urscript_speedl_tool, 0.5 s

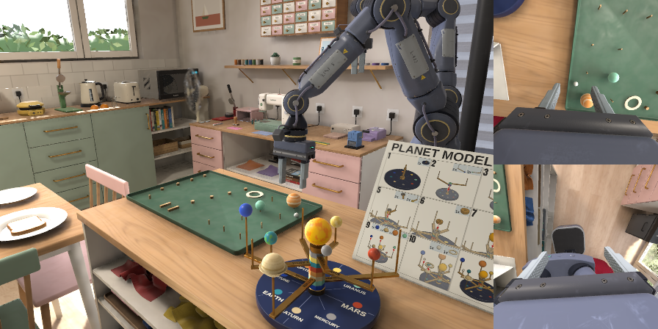R 422 70 1430, 0 100 0, 48 0 88, 110. L 121 350 974, -4 100 -5, -75 0 66, 60. Base. Camera 1317, -1 29 96, 100 3 0

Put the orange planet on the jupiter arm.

speedl(in_tool([0.001, 0.001, 0.000, 0.00, 0.00, 0.00]), a=5) # right
rq_move(0) # right
speedl(in_tool([-0.133, 0.078, 0.069, 0.00, -0.11, 0.00]), a=5) # left
rq_move(117) # left
set_base([0.000, 0.000, 0.000])
